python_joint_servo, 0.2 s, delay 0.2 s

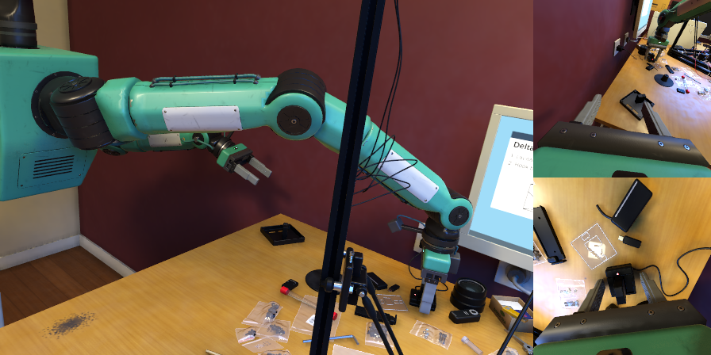R joints -66 120 3 48 -28 58 -151, 502 -819 15, 0 0 -100, 94 34 0, 64. L joints 59 1 -73 89 -127 38 5, 553 -299 132, 22 -88 -41, -97 -24 0, 74. Torso joints 512. Camera -332 -1020 509, 74 59 -31, 64 -76 9
right.servo_j([-1.147, 2.096, 0.046, 0.835, -0.484, 1.017, -2.639])
right.gripper.move(0.064)
left.servo_j([1.035, 0.022, -1.267, 1.554, -2.215, 0.660, 0.085])
left.gripper.move(0.074)
torso.move(0.512)

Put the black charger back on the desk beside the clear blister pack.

right.servo_j([-1.005, 2.098, -0.023, 0.886, -0.533, 1.056, -2.607])
left.servo_j([1.034, 0.023, -1.267, 1.555, -2.216, 0.660, 0.086])
